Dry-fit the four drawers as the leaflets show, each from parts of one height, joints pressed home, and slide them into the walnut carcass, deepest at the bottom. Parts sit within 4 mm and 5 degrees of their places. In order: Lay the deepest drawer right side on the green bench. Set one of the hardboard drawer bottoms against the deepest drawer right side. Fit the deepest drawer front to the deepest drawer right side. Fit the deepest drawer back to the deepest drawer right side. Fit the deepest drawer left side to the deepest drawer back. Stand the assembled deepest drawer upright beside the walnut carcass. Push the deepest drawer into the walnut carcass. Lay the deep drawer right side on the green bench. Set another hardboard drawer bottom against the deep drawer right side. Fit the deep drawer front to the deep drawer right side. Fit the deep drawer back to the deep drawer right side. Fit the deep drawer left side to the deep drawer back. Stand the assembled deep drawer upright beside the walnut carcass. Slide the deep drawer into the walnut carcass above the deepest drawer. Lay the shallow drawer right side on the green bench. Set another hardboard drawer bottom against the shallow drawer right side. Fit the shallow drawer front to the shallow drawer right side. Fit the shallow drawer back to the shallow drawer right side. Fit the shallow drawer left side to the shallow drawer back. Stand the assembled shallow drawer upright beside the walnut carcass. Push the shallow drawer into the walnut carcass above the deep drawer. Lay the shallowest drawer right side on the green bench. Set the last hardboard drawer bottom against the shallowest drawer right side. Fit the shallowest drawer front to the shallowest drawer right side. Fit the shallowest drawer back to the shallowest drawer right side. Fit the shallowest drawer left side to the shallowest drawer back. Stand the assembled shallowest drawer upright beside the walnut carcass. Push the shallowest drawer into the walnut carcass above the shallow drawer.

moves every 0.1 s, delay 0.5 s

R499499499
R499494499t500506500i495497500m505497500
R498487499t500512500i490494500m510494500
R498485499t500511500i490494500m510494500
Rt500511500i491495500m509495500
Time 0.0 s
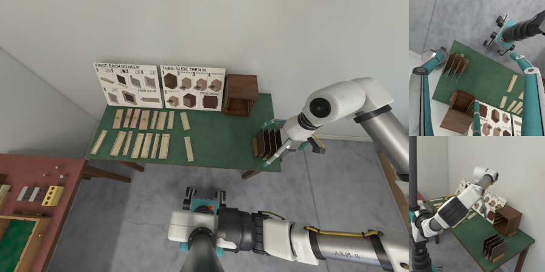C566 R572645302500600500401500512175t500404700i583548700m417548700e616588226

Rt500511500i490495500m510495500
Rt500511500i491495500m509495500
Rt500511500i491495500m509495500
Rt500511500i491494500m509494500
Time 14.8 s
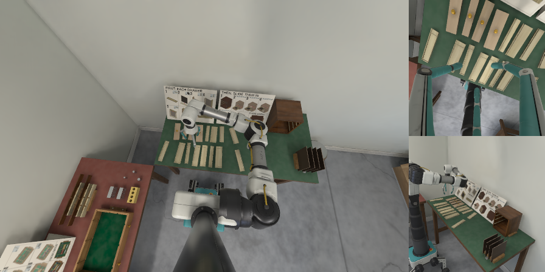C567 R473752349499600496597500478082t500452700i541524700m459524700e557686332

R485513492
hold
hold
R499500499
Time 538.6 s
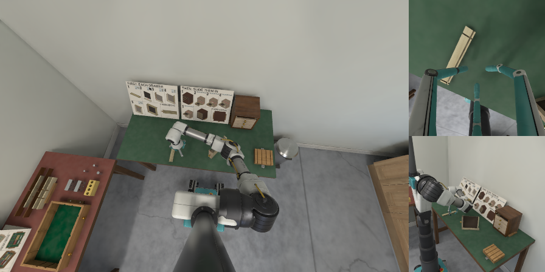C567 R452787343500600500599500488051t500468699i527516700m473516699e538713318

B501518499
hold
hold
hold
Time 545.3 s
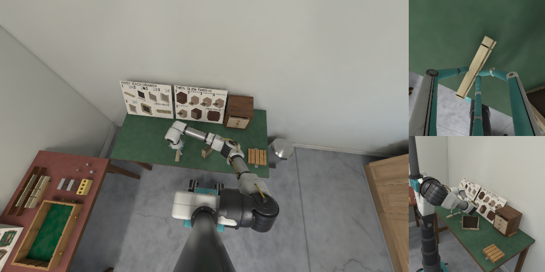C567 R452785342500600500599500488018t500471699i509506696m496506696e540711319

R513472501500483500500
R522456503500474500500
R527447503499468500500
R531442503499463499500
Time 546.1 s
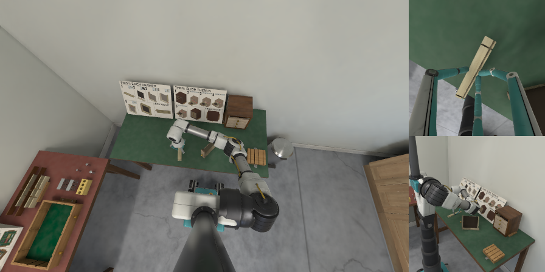C567 R457775343499600500600501509018t500471699i509506696m496507696e546705324

R544456505498448500500
R545468505498446501500
R546479505498445501500
R546493505497444501500
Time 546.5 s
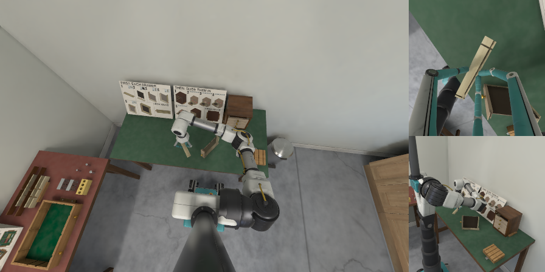C567 R469756344500600499585501553018t500471699i509506696m496507696e558693330

R546504505498444501500
R545515505498444501500
R544522505498446502500e538504484
R538523504498453501500
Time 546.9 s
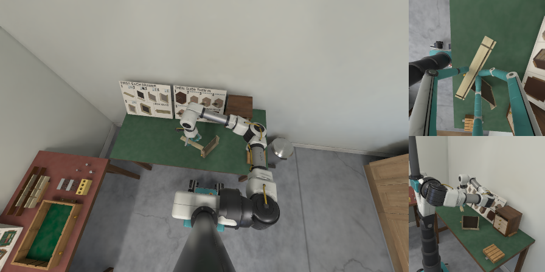C567 R484742346500600498539502592018t500471699i509506696m496507696e572681332

R530520503498463501500
R518513501499477501500
hold
hold
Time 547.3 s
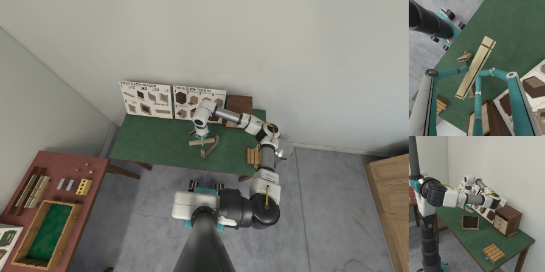C567 R499744348500600496475504597018t500471699i509506696m496507696e586679328

hold
hold
R497505499501501500500
R496511498501502500500
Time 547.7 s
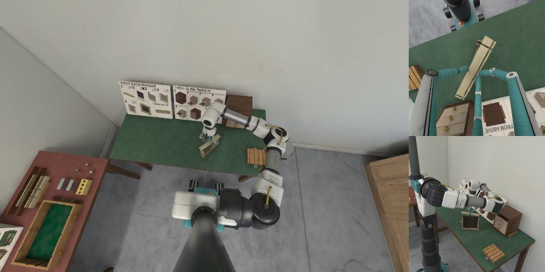C567 R509750349500600494439505579018t500471699i509506696m496507696e592680324

R496515498
R497514498
hold
R499504499
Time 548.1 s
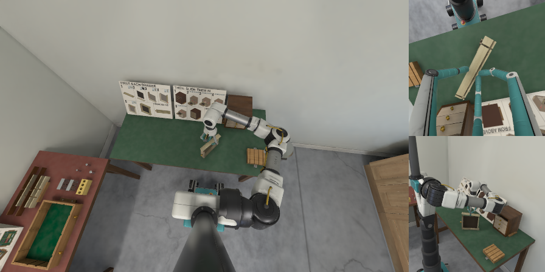C567 R509751349500600494438505578018t500471699i509506696m496507696e592681324

hold
R499500499
hold
hold
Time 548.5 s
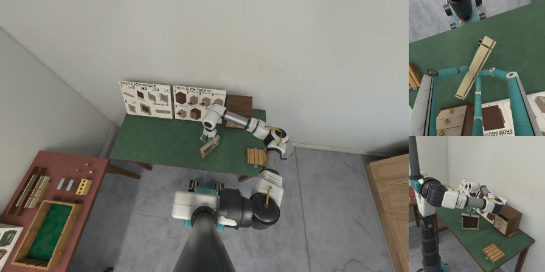C567 R508755349500600494439505579018t500471699i509506696m496507696e592683324

Rt500513497i500494499m500494499
Rt500500501i500500501m500500501
Rt500499500i501500500m499500500
Rt500499500i502500500m498500500
Rt500499499i503500499m497500499
Rt500498500i503501500m497501500
Rt500491500i515508502m484506502
Ri516508503m479509503
Rt500496500m483507502
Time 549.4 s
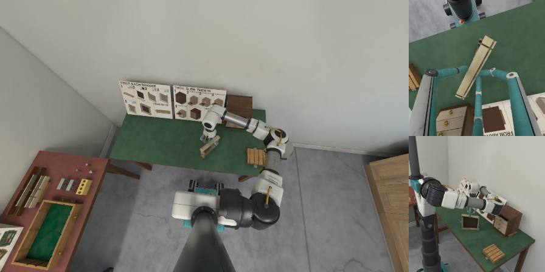C567 R508756349500600494439505579022t500469699i509507696m496508696e592683324

Rt500501500i505503501m491503501
Rt500503501i502501501
Rt500504501i502501501
R499494499t500504500
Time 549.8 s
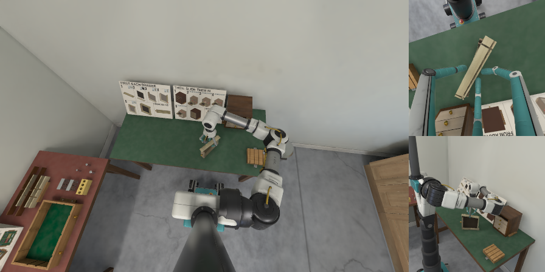C567 R508756349500600494439505579047t500461699i523514698m481514698e592683324

R499486499500500501500t500503500
R499477499
R499472499m499500501
R499474499
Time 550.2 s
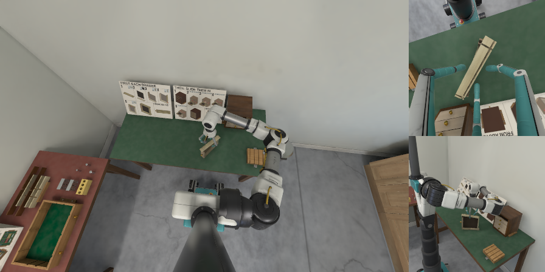C567 R508756349500600494439505579055t500463700i528517700m472516699e592683324

R499483499
hold
hold
hold
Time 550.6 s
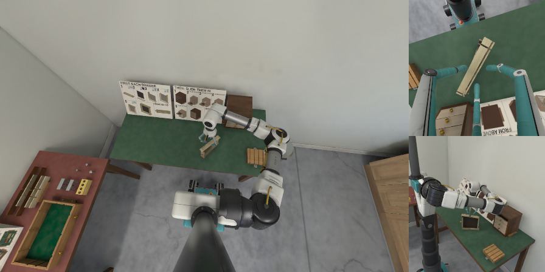C567 R508750349499600495439504579054t500466700i529517700m472517699e592680324

hold
R498499498500501500500
R496500496499502501500
R492502494498503503500
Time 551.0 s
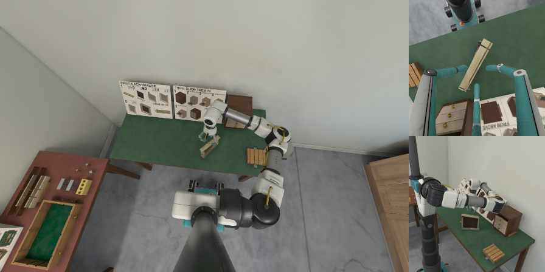C567 R508746349499600494439504579054t500466700i529517700m471517700e593679325

R487504491496505505500e502514495
R483505488495507507500e501520493
R479506484493509509500e500524492
R476506482492511510500e501527490
R473505479490513512500e501530487
R470504477488515513500e499534485
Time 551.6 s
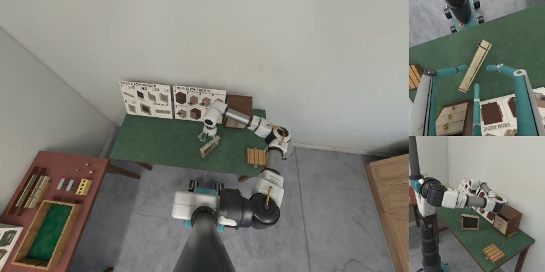C567 R507747348497600493441504581054t500466700i529517700m471517700e593680324

R468503476486517515500e500537481
R466502475483520515500e500540478
R466500476481522516500e500543474
R466498476478524516500e499545471
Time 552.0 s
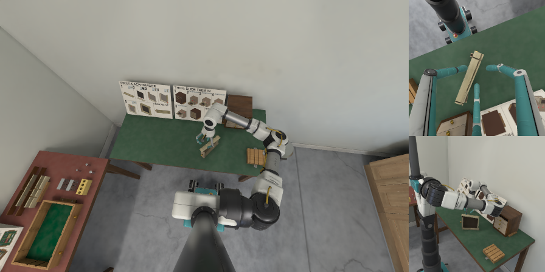C567 R499749342486598486450505586054t500466700i529517700m471517700e592689322

R468496478476525517500e499546466
R470493481474527517500e499546462
R473491484472528516500e499546457
R477490488469529516500e497545453
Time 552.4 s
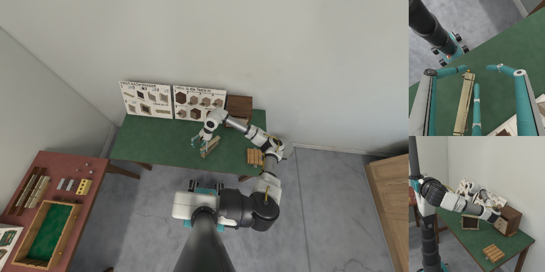C567 R487750333466590474467514593054t500466700i529517700m471517700e591702315

R481490492467530515500e497544449
R487491497465530515500e497542444
R493493501463530514500e496539441
R499494505463530515500e495536437
